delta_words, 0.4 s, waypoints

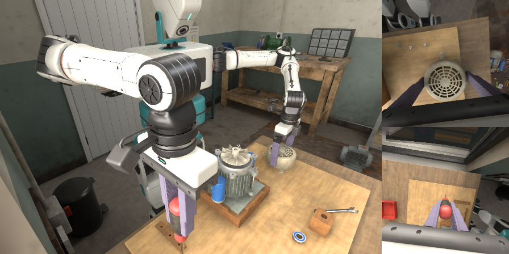R -28 337 254, 0 100 0, -70 0 71, 29. L 370 558 729, 0 100 0, 71 0 71, 128. Base. Camera 597, -1 49 87, 100 2 0

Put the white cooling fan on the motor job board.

R up 1 close 28 L up 10 tipaway 0 B500500500
